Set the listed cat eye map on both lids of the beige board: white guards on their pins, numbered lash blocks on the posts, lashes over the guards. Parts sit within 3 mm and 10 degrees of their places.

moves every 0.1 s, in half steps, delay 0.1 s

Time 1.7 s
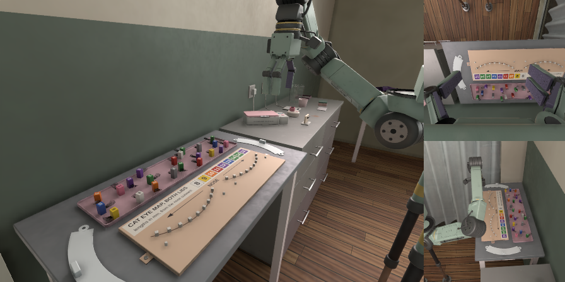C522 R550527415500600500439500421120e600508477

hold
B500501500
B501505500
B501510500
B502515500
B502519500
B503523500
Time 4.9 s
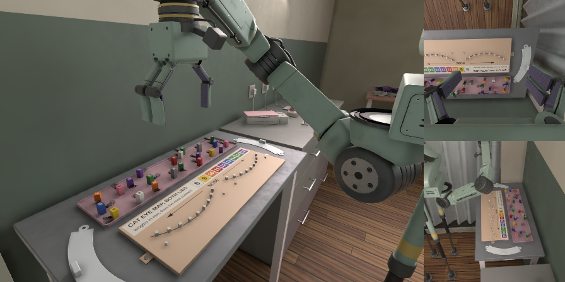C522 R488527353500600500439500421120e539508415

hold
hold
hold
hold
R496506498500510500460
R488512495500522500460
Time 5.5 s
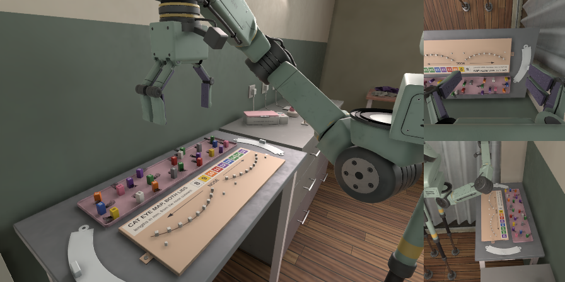C522 R488527353500600500439500421120e539508415

R478522489500540500460
R469530484500558500460
R461540481500576500460e486496486
R453548477500588500460e472506484
R450552477498592501460e460520486
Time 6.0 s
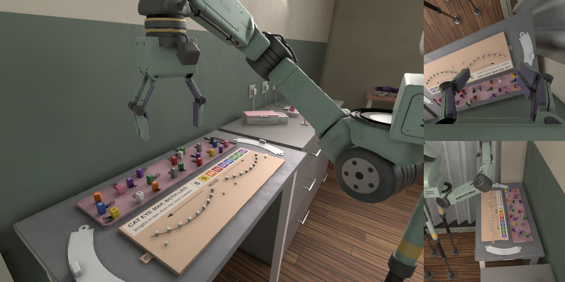C522 R481535349500600500409500459085e536506412

R450552477501596502460e463514484
R451552475501596502460e459522482
R448552475500598503465e463518481
R450552477498594501500e462526482
R450552477498596501500e467516478
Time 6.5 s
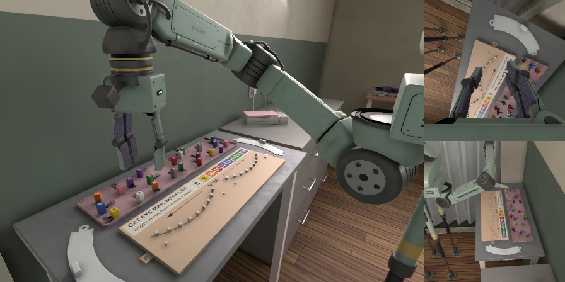C522 R468548343500600500408500540040e526511407

R450552477500596500500e460526476
R450550477501596502500e461524475
R451552475500596503500
R451550475500594503500e467518473
R451548475498594501500e462530472
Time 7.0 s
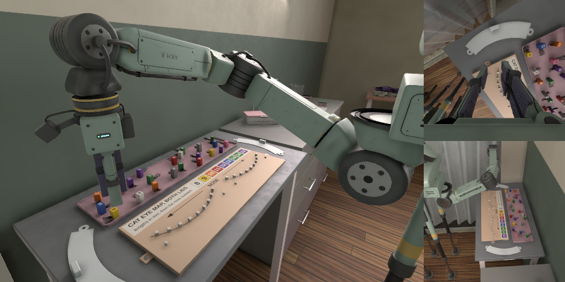C522 R455562337500600500470500595027e516516399

R450552477500596500500e465526470
R450554477500598500500e468516464
R453550477501594502500
R457550479500582503500
R466546484500562503500
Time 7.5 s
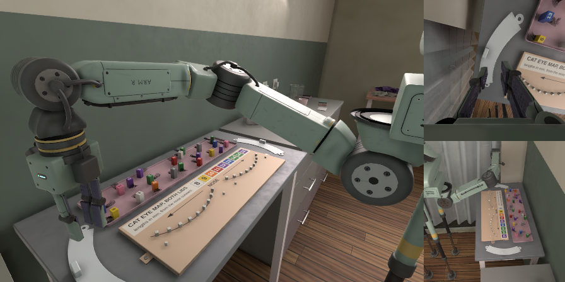C522 R443575331501600500551499586027e508521390

R480540491501540502500
R489534493500524500500
R496526498
R498520501
R500510500
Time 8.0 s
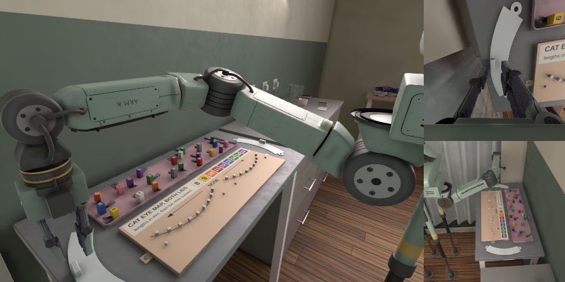C522 R439584329501600500571499570027e506524389

hold
R500500500
hold
R500500500
hold
R499502498
R497504497500502500500
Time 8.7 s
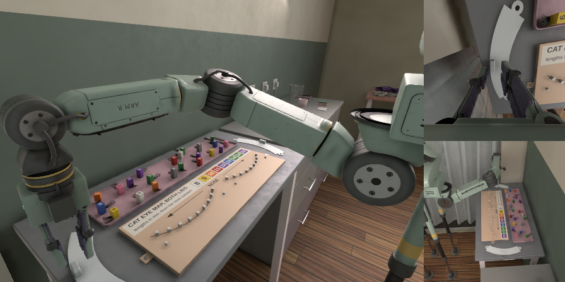C522 R439585328500600500571500570027e506524389

R496508495
R496510495
R497512497
R499512498
R500512500
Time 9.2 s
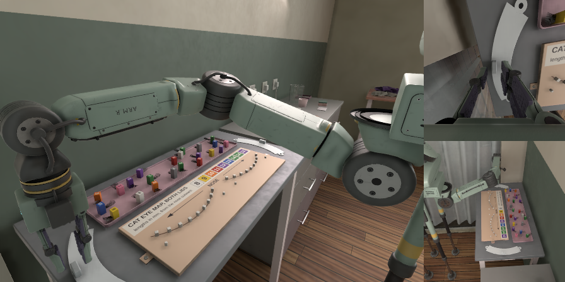C522 R438587328501600500572500570027e505526388

R500512500
R501512502
R500512500
R500512500
R500512500
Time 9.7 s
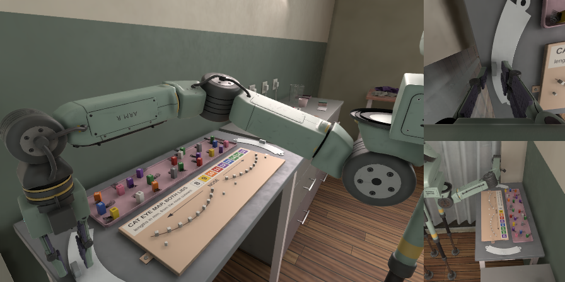C522 R438590328501600500572500570027e505527388

R500512500
R500512500
R500512500
R500512500
R500512500
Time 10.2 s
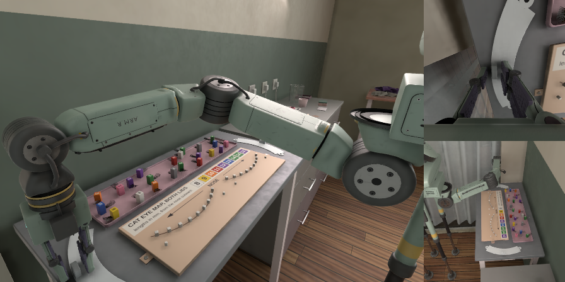C522 R438594328500600500572500570027e504528389

R500512500
R500500500
hold
hold
hold
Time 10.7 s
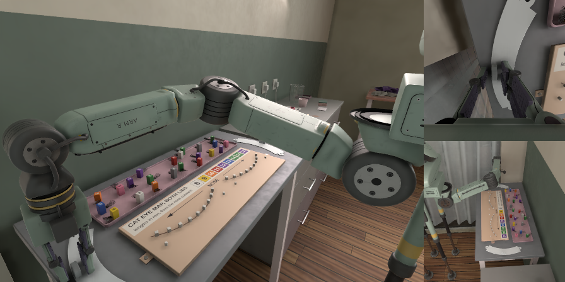C522 R438594328500600500572500570027e504528389

hold
hold
R500500500500500500473
hold
hold
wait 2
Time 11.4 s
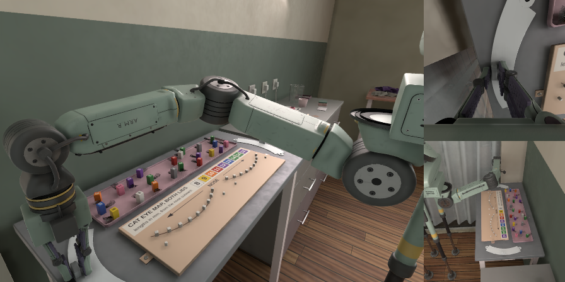C522 R438594328501600500572500570011e504528389

hold
hold
hold
hold
hold
R500494500
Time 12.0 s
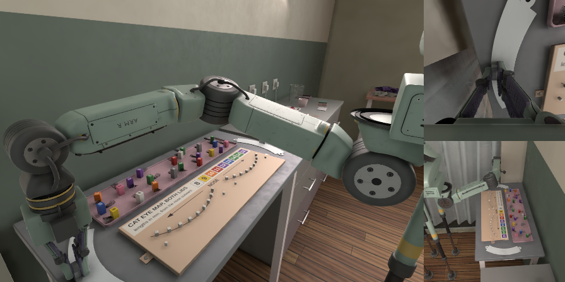C522 R438594328500600500572500570010e504528389

R500474500
R501452502
R507438502500496500500
R516440507500488500500
R538450518500472500500
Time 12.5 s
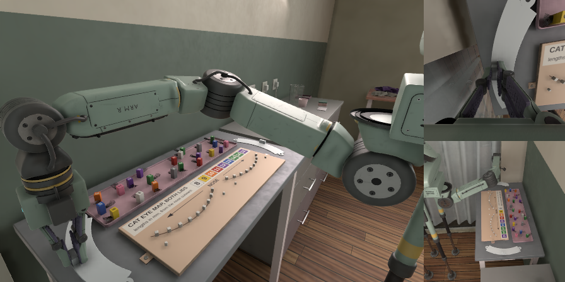C522 R439583328500600500569500572010e506523389

R564462530500452500500
R592480543500432500500
R614494551502416499500
R623502555500410497500
R624502556500408497500
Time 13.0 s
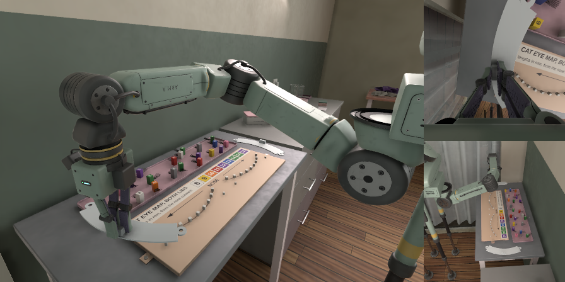C522 R463578339499600500517500599010e521520408

R624502556500408497500e580530584
R624500556500408497500e583538579
R623500555500410497500e585544572
R619504553500412497500
R602512545500424497500
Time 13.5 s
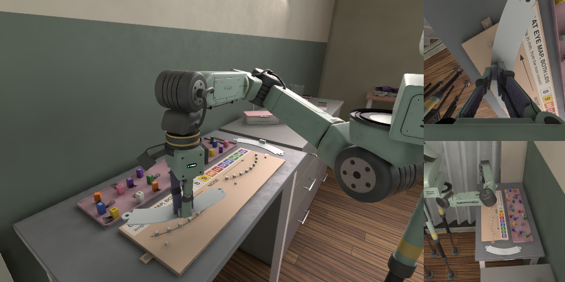C522 R496578354498600500436499576010e543529428

R576524536500442497500
R548532520500464497500
R526536510500480497500
R511532504
R501524502
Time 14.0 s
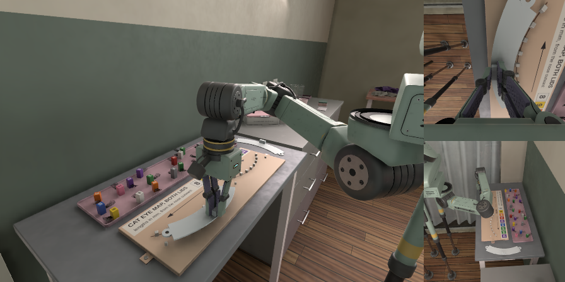C522 R505585358500600500419500559010e553539434

R500512500
hold
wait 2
R497500500
R493502501
R491502502
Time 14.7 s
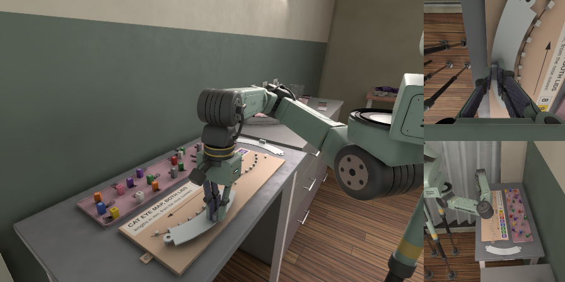C522 R505587358500600500420500559010e552539434

R493504501
R496504501501498502500
R498506501
R500508500
R502510499
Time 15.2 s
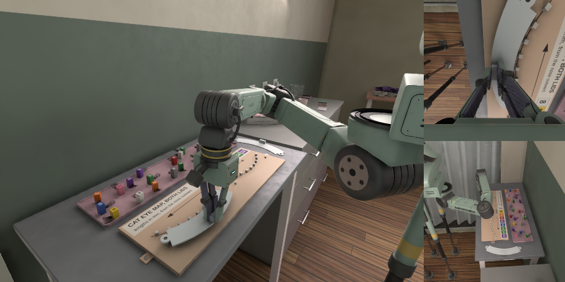C522 R504588359500600500419499559010e552540434

R500510500
R500510500
R500510500
R500508500
R500506500
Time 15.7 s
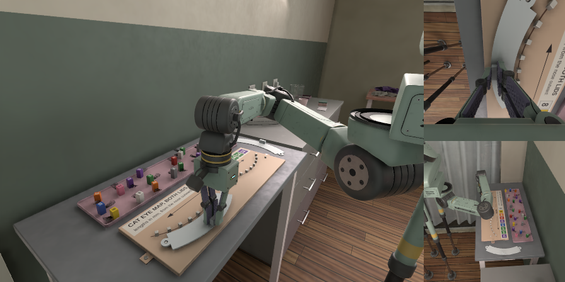C522 R504591359500600500419499559010e552541434

hold
hold
R500500500499500498518
hold
hold
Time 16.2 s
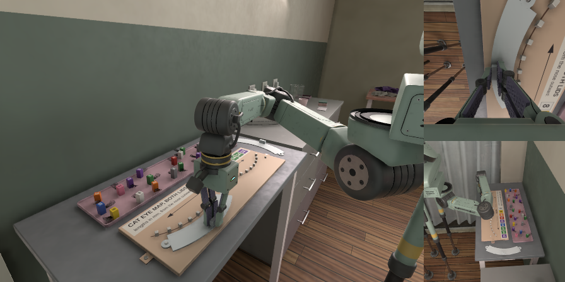C522 R504591359500600500419500559014e552541434

hold
hold
R500490500
R500474500
R503460503500502500500
